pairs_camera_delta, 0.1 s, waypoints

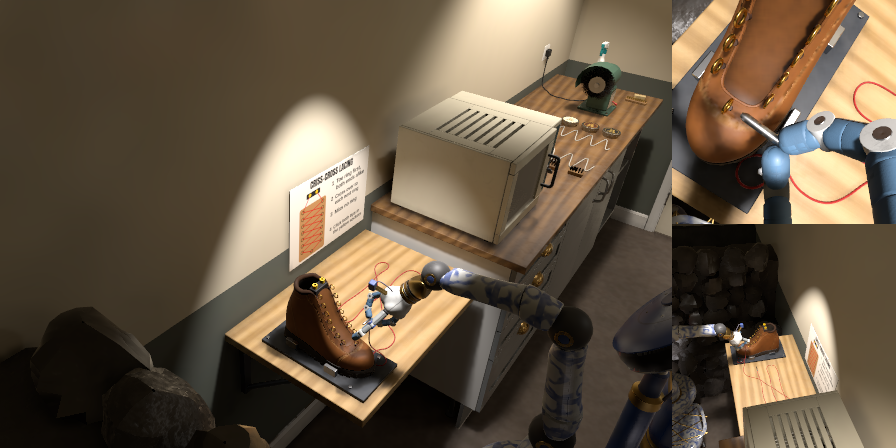R 90 259 1610, -63 52 57, 45 -36 82, 60, tips 0 -97 135, 8 0 131, -9 -1 132. Base. Camera 2038, 5 -84 -54

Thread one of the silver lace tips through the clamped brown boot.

position x=-4 y=+18 z=+9 rotation rx=+1.9 ry=-1.0 rz=-2.3 grip=-16 thumb thumb_x=+0 thumb_y=+0 thumb_z=+0 index index_x=-6 index_y=+0 index_z=-3 middle middle_x=+6 middle_y=+0 middle_z=-3 | base forward=+0 left=+0 turn_left=+0.0
